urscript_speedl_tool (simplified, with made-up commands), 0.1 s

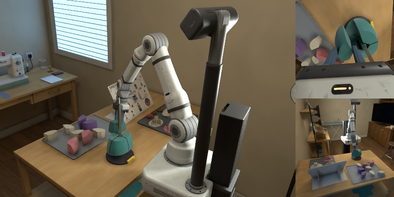R -146 774 1348, -14 99 -9, 54 0 -84, 45. Base. Camera 977, 2 42 91, 100 -4 0

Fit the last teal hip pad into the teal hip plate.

speedl(in_tool([0.001, 0.072, 0.058, 0.00, 0.00, 0.00]), a=5)
rq_move(166)
set_base([0.000, 0.000, 0.00])
